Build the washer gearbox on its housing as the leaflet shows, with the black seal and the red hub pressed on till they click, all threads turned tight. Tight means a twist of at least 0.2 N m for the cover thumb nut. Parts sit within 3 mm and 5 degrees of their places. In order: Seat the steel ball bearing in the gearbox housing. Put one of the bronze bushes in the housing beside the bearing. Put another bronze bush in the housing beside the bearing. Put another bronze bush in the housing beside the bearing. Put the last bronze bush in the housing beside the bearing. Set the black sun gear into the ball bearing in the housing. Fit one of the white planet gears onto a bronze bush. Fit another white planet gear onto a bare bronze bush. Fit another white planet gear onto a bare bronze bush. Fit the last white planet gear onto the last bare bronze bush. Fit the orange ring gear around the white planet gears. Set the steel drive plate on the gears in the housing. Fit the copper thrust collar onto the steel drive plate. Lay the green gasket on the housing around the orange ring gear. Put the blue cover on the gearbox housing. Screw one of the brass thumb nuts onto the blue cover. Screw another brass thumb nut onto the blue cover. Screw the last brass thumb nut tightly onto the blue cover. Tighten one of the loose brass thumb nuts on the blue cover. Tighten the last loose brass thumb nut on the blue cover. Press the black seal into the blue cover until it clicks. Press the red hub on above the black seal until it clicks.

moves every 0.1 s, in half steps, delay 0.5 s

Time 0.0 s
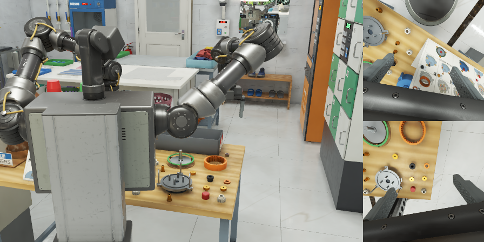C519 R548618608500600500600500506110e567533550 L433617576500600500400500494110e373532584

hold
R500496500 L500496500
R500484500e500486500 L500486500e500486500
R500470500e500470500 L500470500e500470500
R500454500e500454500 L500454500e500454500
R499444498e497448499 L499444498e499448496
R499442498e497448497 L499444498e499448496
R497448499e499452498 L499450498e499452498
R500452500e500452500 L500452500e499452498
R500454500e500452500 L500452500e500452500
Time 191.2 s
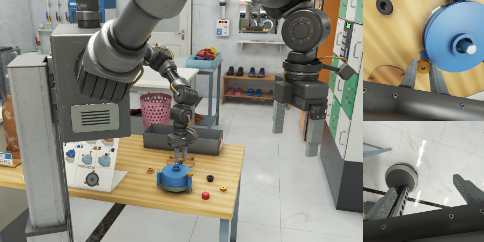C519 R555567416500600500526500403110e501482386 L500669605500600500409500458023e476562648

hold
hold
L498500501500488500510
L498500501500470500500
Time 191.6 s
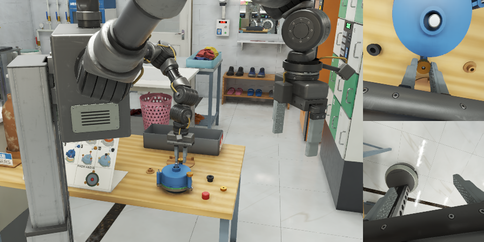C519 R555567416500600500526500403110e501482386 L500669605500600500408500538023e478559647

L498500501500432500500e496504501
L500500500500398500500
L501500502500376500500
L500500500500370500500
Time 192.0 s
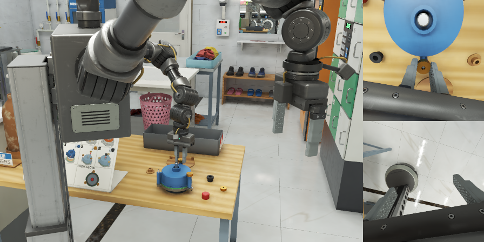C519 R555567416500600500526500403110e501482386 L500669605500600500411500546023e479558647

L500500500500370500500
L502498499500370500500e489514504
L500500500500370500500
L500500500500370500500
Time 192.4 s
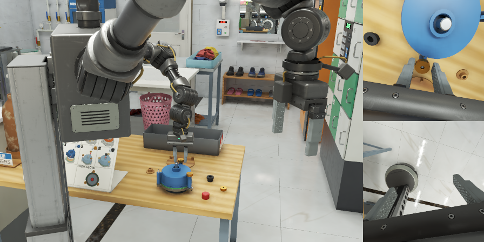C519 R555567416500600500526500403110e501482386 L500669606500600500400500499033e478559647

L498500501500370500500
L500500500500368500500e492512501
L500500500502368499500
L502500499500368500500
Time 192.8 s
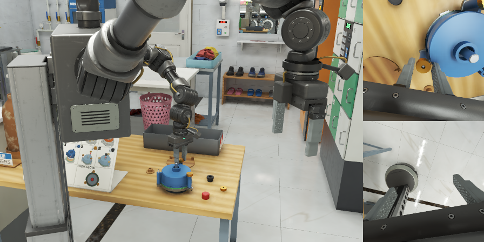C519 R555567416500600500526500403110e501482386 L500669606500600500435500424033e475563649

L500500500500368500500
L500500500500370500500
L500500500500372500500e494510500
L500500500500370500500
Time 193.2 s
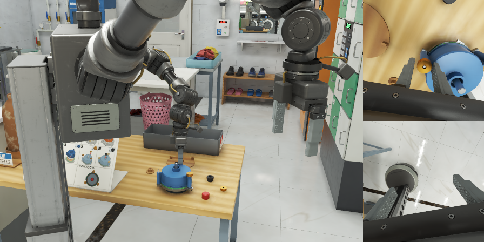C519 R555567416500600500526500403110e501482386 L499669606500600500515500401033e472565649

L500500500500370500500
L500500500500368500500
L498500501500370500500
L498498501500370500500e494508500
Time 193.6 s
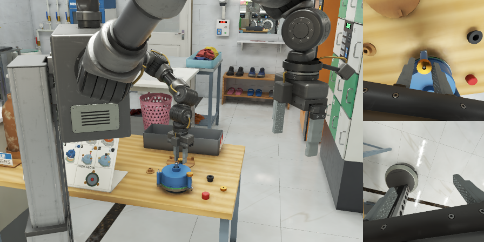C519 R555567416500600500526500403110e501482386 L500669606500600500585500448033e470569650

L500500500498368501500
L502500499500370500500
L500500500500370500500
L499500498500370500500
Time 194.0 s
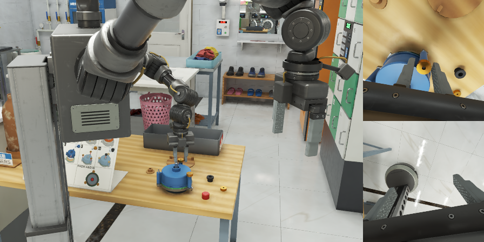C519 R555567416500600500526500403110e501482386 L500669606500600500596500530033e468571650

L500500500500370500500e494510500
L500500500498378501500
L500500500500416500500
hold
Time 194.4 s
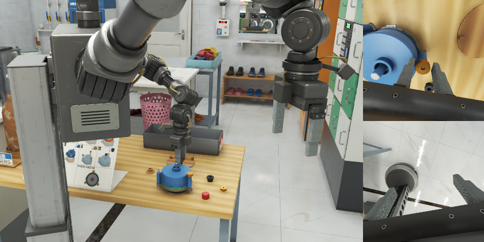C519 R555567416500600500526500403110e501482386 L500669606500600500540500592033e467573650

L500500500500492500500
hold
hold
L500500500500512500486
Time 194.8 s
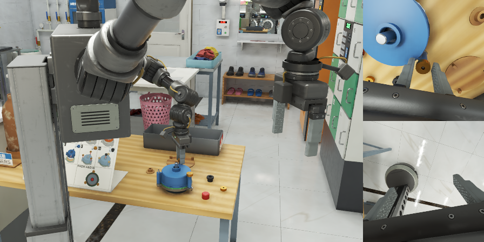C519 R555567416500600500526500403110e501482386 L500669606500600500460500592033e465576649

L500500500500530500500
L499500498500568500500
L499500498500602500500
L498500501500624500500e509484501
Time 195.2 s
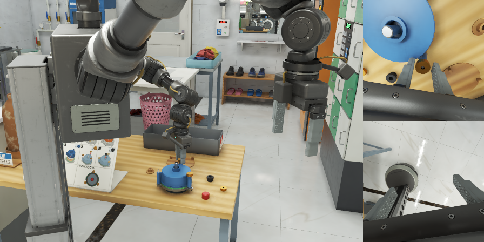C519 R555567416500600500526500403110e501482386 L500669606500600500452500588033e465576649

L498500501500628500500
L498500501500630500494
L498500501500632500500
L498500501500632500500e511486500
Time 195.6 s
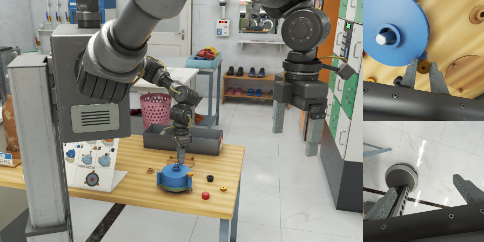C519 R555567416500600500526500403110e501482386 L500669605500600500479500598024e465576649

L498500501500632500500
L498500501500632500500
L498500501500630500500e511484500
L498500501500628500500
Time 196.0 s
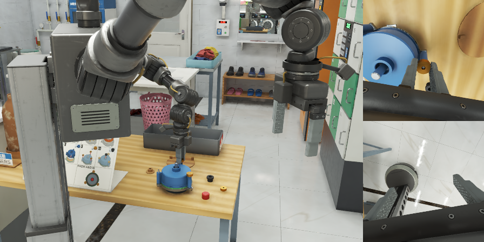C519 R555567416500600500526500403110e501482386 L500669605500600500559500581023e467573649

L498500501500628500500
L498500501500632500500
L498500501500632500500e511482500
L498500501500630500500
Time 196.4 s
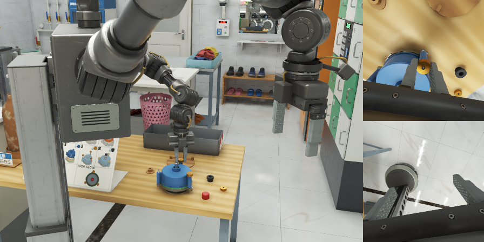C519 R555567416500600500526500403110e501482386 L500669606500600500600500507023e469571649

L498500501500630500500
L498500501500630500500
L498500501500632500500e514482497
L498500501500632500500
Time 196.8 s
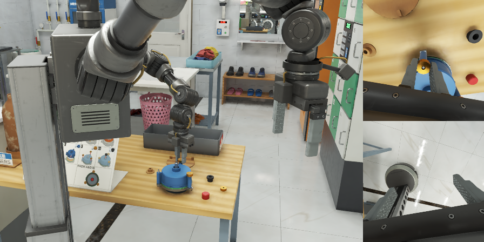C519 R555567416500600500526500403110e501482386 L500669606500600500571500429023e471568649

L498500501500632500500
L498500501500630500500
L498500501500630500500
L498500501500630500500e515482494
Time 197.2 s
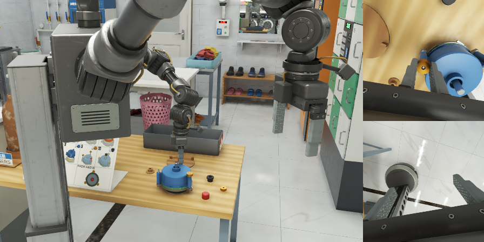C519 R555567416500600500526500403110e501482386 L500669605500600500494500400023e473566649

L498500501500632500500
L498500501500630500500
L498500501500622500500
L498500501500584500500
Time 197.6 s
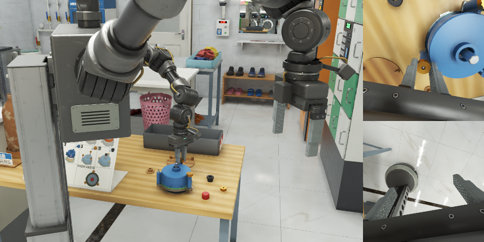C519 R555567416500600500526500403110e501482386 L500669605500600500420500440023e475563648

hold
hold
hold
L498500501500488500510
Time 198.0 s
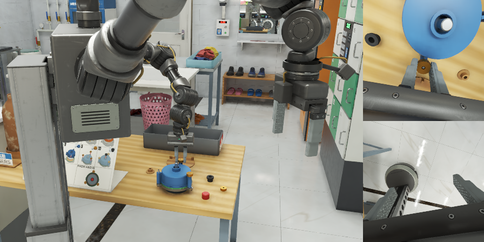C519 R555567416500600500526500403110e501482386 L500669605500600500402500521023e478559647

L496500501500470500500e500498500
L496500501500432500500
L500498500500398500500
L502500499500376500500
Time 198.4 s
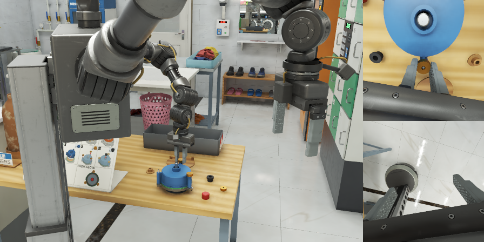C519 R555567416500600500526500403110e501482386 L500669605500600500411500546023e479558647

L503500501500370500500
L500500500500368500500
L500500500500370500500e491512504
L500500500500370500500
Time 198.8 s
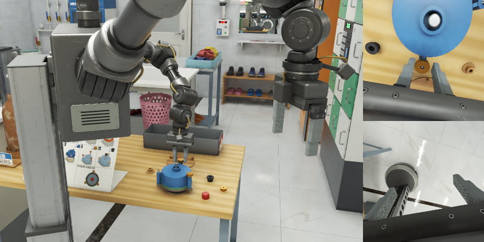C519 R555567416500600500526500403110e501482386 L499669606500600500402500519033e478558647

L500500500500370500500
L500500500500368500500
L500500500500368500500
L500500500500370500500e492512501
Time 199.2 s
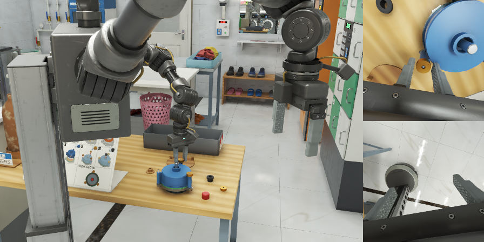C519 R555567416500600500526500403110e501482386 L500669606500600500421500439033e475562648

L500500500500370500500
L500500500500370500500
L500500500500368500500
L500500500500370500500
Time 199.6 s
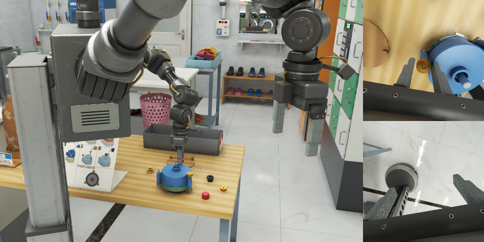C519 R555567416500600500526500403110e501482386 L500669606500600500495500400033e473565649

L498500501500370500500e493512498
L500500500500370500500
L500500500500370500500
L500500500500370500500
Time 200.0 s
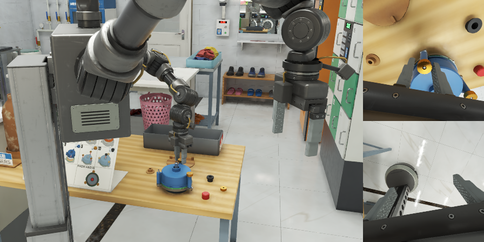C519 R555567416500600500526500403110e501482386 L500669606500600500572500431033e471568649

L500500500501368502500e496510500
L500500500501370502500
L500500500500370500500
L498500501500370500500
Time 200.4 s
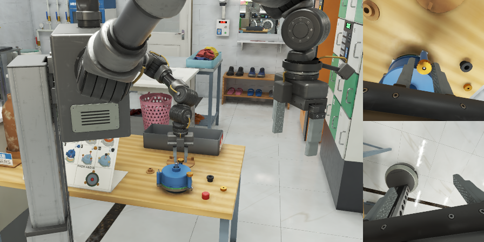C519 R555567416500600500526500403110e501482386 L500669606500600500600500509033e469570650

L500500500500370500500
L500498500500368500500e495510498
L499500498500378500500
L499500498500418500500
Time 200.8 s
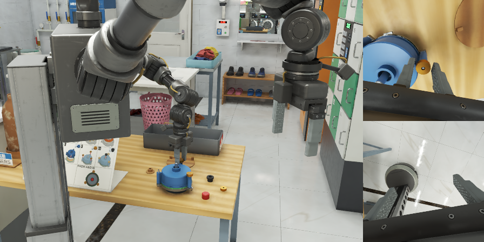C519 R555567416500600500526500403110e501482386 L500669606500600500558500581033e467573649

L500500500500462500500
hold
hold
hold
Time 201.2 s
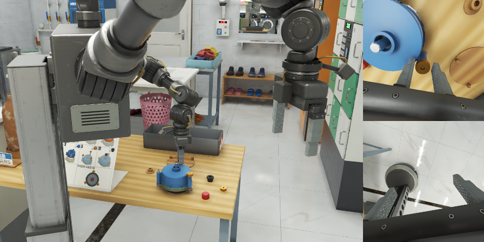C519 R555567416500600500526500403110e501482386 L500669606500600500477500597033e465576649

L500500500500512500486
L499500498500530500500
L499500498500568500500
L498500501500602500500e506486504
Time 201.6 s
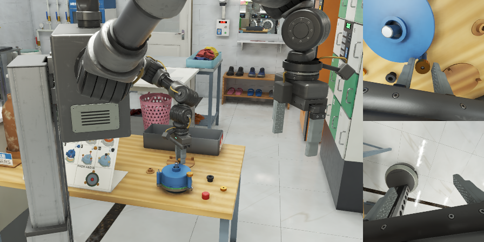C519 R555567416500600500526500403110e501482386 L500669606500600500452500588033e465577649

L499500503500626500500
L498500501500630500494
L500500500500632500500
L500500500500630500500e508484504
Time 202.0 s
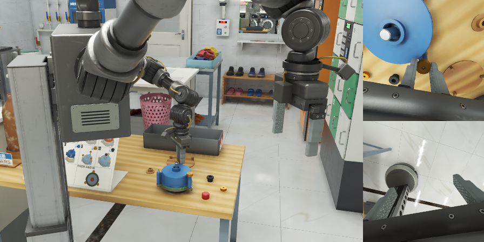C519 R555567416500600500526500403110e501482386 L500669605500600500463500593024e465577649

L500500500500628500500
L498500501500630500500
L498500501500632500500
L497500499500632500500e513482500
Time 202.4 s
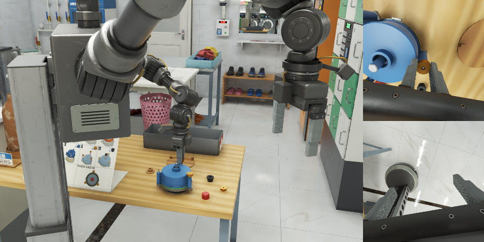C519 R555567416500600500526500403110e501482386 L500669606500600500541500591023e466574649

L497500499500632500500
L497500499500630500500
L497500499500632500500
L497500499500632500500
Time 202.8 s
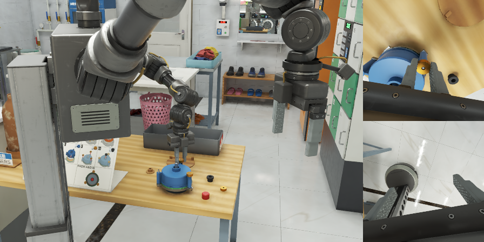C519 R555567416500600500526500403110e501482386 L500669606500600500595500530023e468572650

L496500500500630500500e512484498
L496500500500630500500
L496500500500630500500
L496500500500632500500
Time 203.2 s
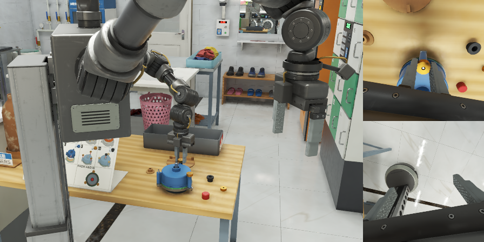C519 R555567416500600500526500403110e501482386 L500669606500600500585500447023e470569649

L496500501500630500500e514482497
L496500501500630500500
L496500501500632500500
L496500501500632500500
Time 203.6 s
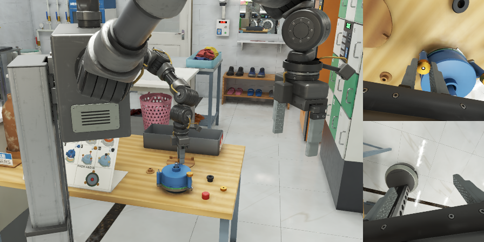C519 R555567416500600500526500403110e501482386 L500669606500600500515500401023e472566649

L496500501500630500500
L496500501500630500500e515480494
L497500503500630500500
L497500503500622500500
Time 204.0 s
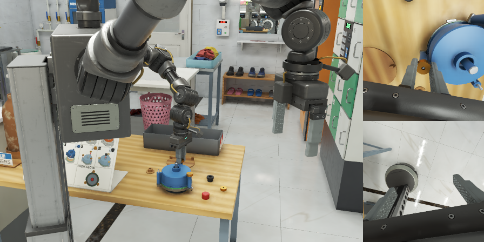C519 R555567416500600500526500403110e501482386 L500669605500600500435500424023e475563648

L497500503500584500500
L499500503500540500500
hold
hold
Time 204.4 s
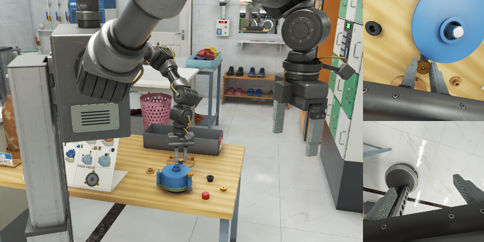C519 R555567416500600500526500403110e501482386 L500669605500600500400500499023e477560648

hold
L499500503500498500517
hold
hold
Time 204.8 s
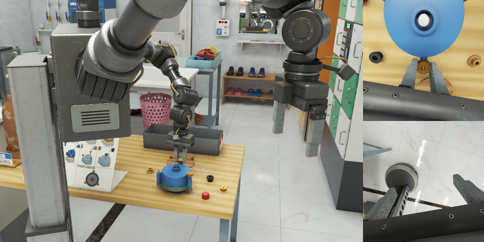C519 R555567416500600500526500403110e501482386 L500669605500600500411500546023e479558647

hold
hold
hold
hold
hold
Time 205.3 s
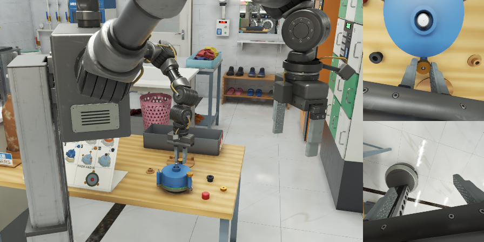C519 R555567416500600500526500403110e501482386 L500669605500600500411500546032e479558647

L500478500500492500500
L502454499500478500500
L511422494500444500500
L523412487500412500500e511446500
L551434472500392500500
L574476459501388502500
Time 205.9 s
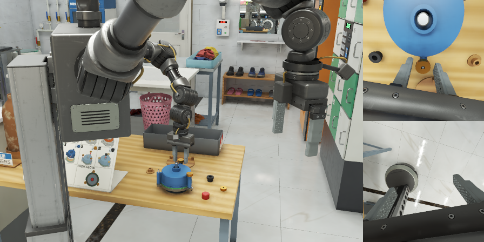C519 R555567416500600500526500403110e501482386 L500669606500600500411500545040e479558647

L587522452501388502500
L587548452501388502500
L585562453500386500500
L583564454500386500500
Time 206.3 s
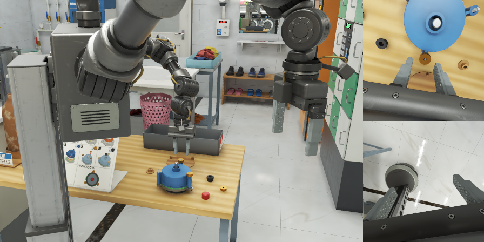C519 R555567416500600500526500403110e501482386 L501657605500600499401501515040e478551649

L582566452501386497500
L583566454501386497500
L579564455501390497500
L575562461500398500500
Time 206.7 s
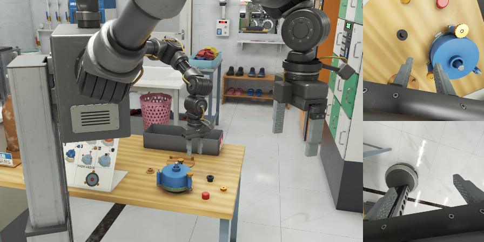C519 R555567416500600500526500403110e501482386 L517658596499600500417500444040e489554639

L557550470500420500500
L538536481501446497500
L516518492501472497500
L506506498
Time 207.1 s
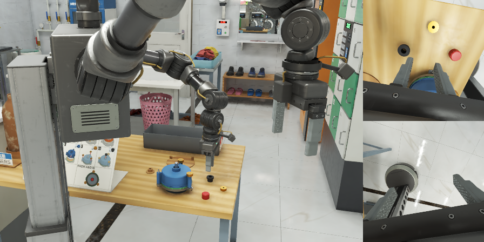C519 R555567416500600500526500403110e501482386 L532670587499600500477500403040e498567624

hold
hold
hold
L501514502
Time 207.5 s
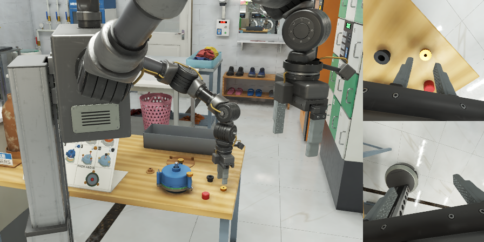C519 R555567416500600500526500403110e501482386 L544680581499600500531500405040e502577610

L503526501
L501538502
L503538501
L501532502
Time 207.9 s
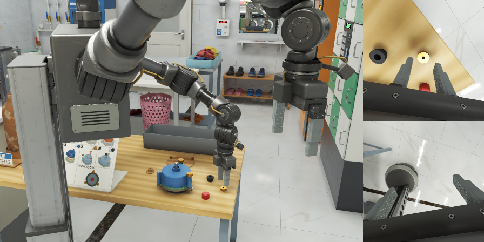C519 R555567416500600500526500403110e501482386 L544680581500600500536500407040e502578609

L500524500
hold
hold
hold
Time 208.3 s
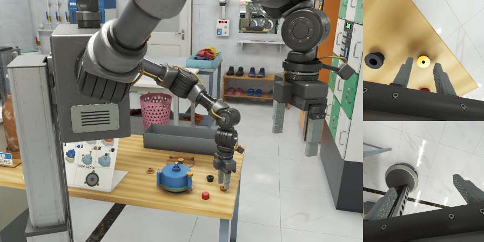C519 R555567416500600500526500403110e501482386 L545685581500600500536500407040e502581607

L500500500500500500460
hold
hold
hold
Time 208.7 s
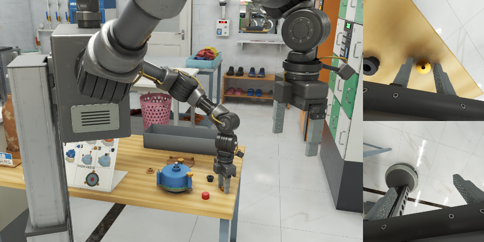C519 R555567416500600500526500403110e501482386 L545689581500600500536500407040e501584604

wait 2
L498496501500498500500
L496478501500486500500
L490454502500470500500
L468430501500446500500e484468566
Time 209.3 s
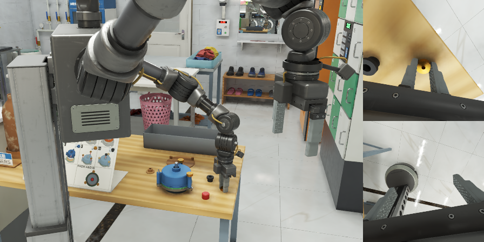C519 R555567416500600500526500403110e501482386 L545689581500600500536500407023e501584604

L441416501500426500500
L417416501500414500500
L407422503500410500500e461472579
L400434501499410503500e476450567
L396442501499410503500e485438557
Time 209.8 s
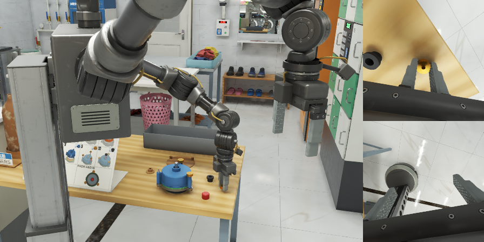C519 R555567416500600500526500403110e501482386 L544686581500600500544500410023e501582607

L391448500499410503500e484442549
L387452502499410503500e486442542
L386456502499410503500e487452533
L383462501499410503500e490460525
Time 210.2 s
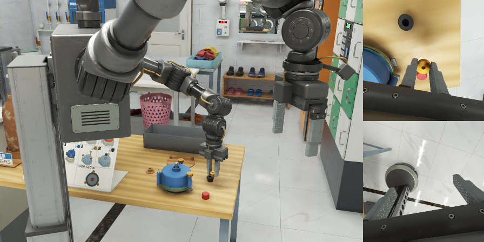C519 R555567416500600500526500403110e501482386 L531670581501600500583499444023e494577623

L380470500499410503500e486480520
L383484501499412503500e487494511
L394516501499414503500e483522506
L413542501501418502500e480548503
